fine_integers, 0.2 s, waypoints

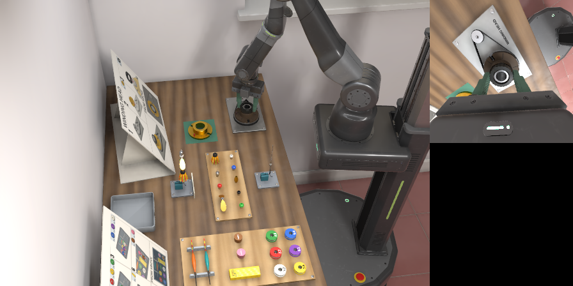R 416 -159 68, 0 0 -100, -94 33 0, 51. Camera 467 1254 1341, 4 -69 -72, -100 -5 0
41565,-15937,6811,-18147,25628,65,5091

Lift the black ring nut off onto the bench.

41557,-15974,7000,-24078,20181,85,4120
